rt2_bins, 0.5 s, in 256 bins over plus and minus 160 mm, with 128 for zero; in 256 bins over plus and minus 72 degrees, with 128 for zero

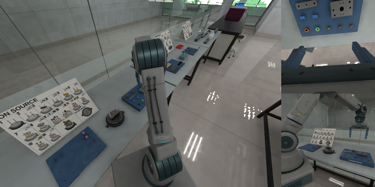R 563 -135 220, -14 -9 -99, 49 -87 0, 110. Base. Camera -1 120 697, 65 -26 -71, -37 -93 0

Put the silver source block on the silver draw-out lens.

0 131 125 127 128 128 128 0 128 128 128
